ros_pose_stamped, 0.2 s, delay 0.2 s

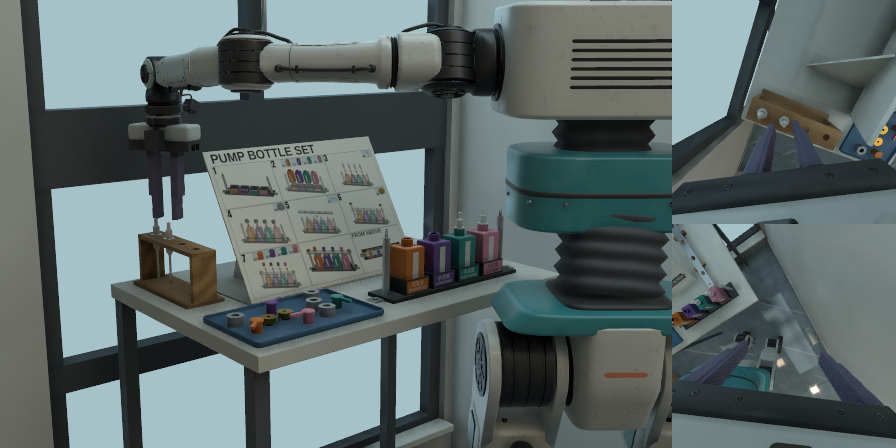R 315 -199 421, 0 0 -100, 0 -100 0, 128. L 305 730 152, 0 0 -100, -36 -93 0, 30. Base. Camera -1287 416 465, 98 0 -21, 0 -100 0
right_pose: {position: {x: 0.3153, y: -0.1990, z: 0.4209}, orientation: {x: -1.000, y: 0.000, z: 0.000, w: 0.000}}
right_gripper: {position: 0.1280}
left_pose: {position: {x: 0.3051, y: 0.7300, z: 0.1525}, orientation: {x: 0.983, y: -0.181, z: -0.002, w: 0.001}}
left_gripper: {position: 0.0304}
base: {forward: 0.0000, left: 0.0000, turn_left: 0.000}

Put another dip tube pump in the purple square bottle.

right_pose: {position: {x: 0.3153, y: -0.1989, z: 0.4209}, orientation: {x: -1.000, y: 0.000, z: 0.000, w: 0.000}}
left_pose: {position: {x: 0.3059, y: 0.7300, z: 0.1249}, orientation: {x: 0.983, y: -0.181, z: -0.002, w: 0.001}}
base: {forward: -0.0001, left: 0.0001, turn_left: 0.000}
